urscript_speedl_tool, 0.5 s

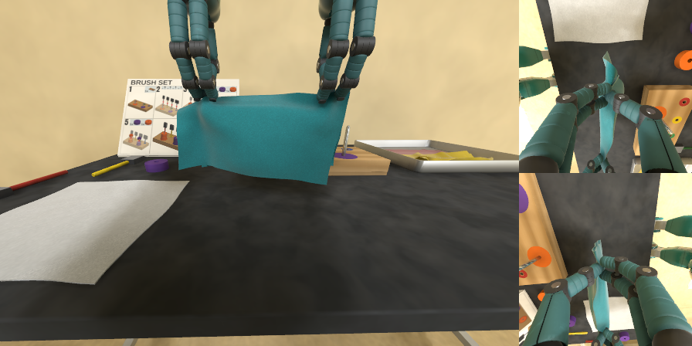R 96 -24 251, 0 100 -2, -3 -2 -100, 0, tips 0 -12 144, 12 0 142, -12 -3 145. L -76 -25 265, -1 100 0, 4 1 100, 0, tips 0 7 143, 12 0 143, -12 -3 144. Base. Head 0 20. Camera 155, 0 34 94, 100 0 0

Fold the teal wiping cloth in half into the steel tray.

speedl(in_tool([-0.004, 0.000, -0.006, 0.00, 0.00, 0.00]), a=5) # right
rq_move(254) # right
set_thumb([0.000, 0.000, 0.000]) # right
set_index([0.000, 0.000, 0.000]) # right
set_middle([0.000, 0.000, 0.000]) # right
speedl(in_tool([-0.004, 0.000, -0.006, 0.00, 0.00, 0.00]), a=5) # left
rq_move(255) # left
set_thumb([0.000, 0.000, 0.000]) # left
set_index([0.000, 0.000, 0.000]) # left
set_middle([0.000, 0.000, 0.000]) # left
set_base([0.000, 0.000, 0.000])
set_head([0.00, 0.00])
